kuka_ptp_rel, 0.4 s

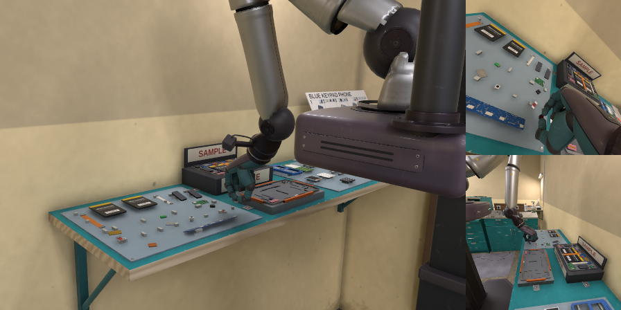R joints -18 59 -16 130 1 -43 23, 425 -3 31, 0 0 -100, 98 -18 0, 0, tips 18 34 107, 19 56 108, 7 44 68, -10 42 60, -21 40 54. Torso joints 822. Base. Camera -255 677 355, 70 -68 -21, -69 -72 3

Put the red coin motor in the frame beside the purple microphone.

PTP_REL {A1 14.31, A2 1.60, A3 -3.15, A4 -3.55, A5 -20.58, A6 -3.41, A7 -1.68}
GRIP(0.0)
SET_thumb({thumb_x -0.5, thumb_y 2.1, thumb_z -0.8})
SET_index({index_x 0.9, index_y -1.4, index_z -0.1})
SET_middle({middle_x 0.0, middle_y 0.1, middle_z -1.4})
SET_ring({ring_x 0.1, ring_y -0.1, ring_z -1.0})
SET_little({little_x -0.4, little_y 0.1, little_z -0.9})
SET_torso({t1 1.2})
